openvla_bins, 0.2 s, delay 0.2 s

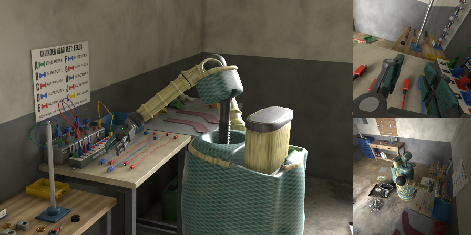R -293 143 2001, -37 55 -74, -92 -13 37, 43. Base. Camera 1561, 2 -96 -27

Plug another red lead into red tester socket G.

128 136 130 128 128 128 61 128 128 128
